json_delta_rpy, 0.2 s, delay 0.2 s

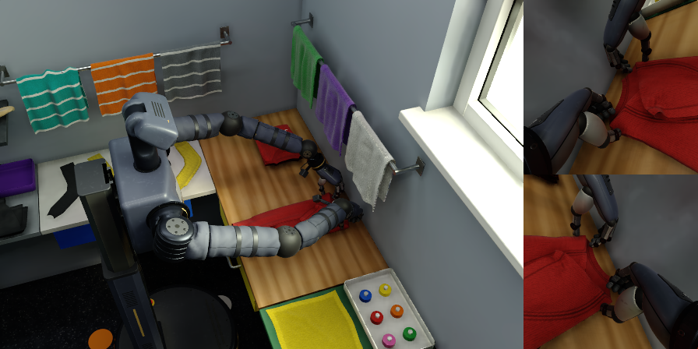R 712 -51 827, 0 0 -100, 77 64 0, 31, tips 15 24 124, 21 70 125, 4 70 125, -12 70 122, -28 72 110. L 713 99 827, 0 0 -100, -76 65 0, 30, tips 15 -24 125, 21 -69 125, 4 -70 125, -12 -70 122, -27 -72 109. Base. Camera 30 -1132 2397, 21 65 -73, 95 -32 -1

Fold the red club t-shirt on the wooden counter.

{"right": {"position": {"x": -0.6, "y": 0.3, "z": -2.9}}, "left": {"position": {"x": 0.3, "y": -0.9, "z": -3.2}}}
